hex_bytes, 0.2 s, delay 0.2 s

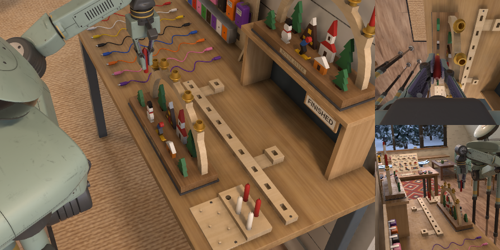R -119 733 1048, 0 100 -1, 90 0 43, 11. Base. Camera 1004, 0 69 72, 100 -1 0

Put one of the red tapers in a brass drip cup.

91991B84F800800800FFA800800800
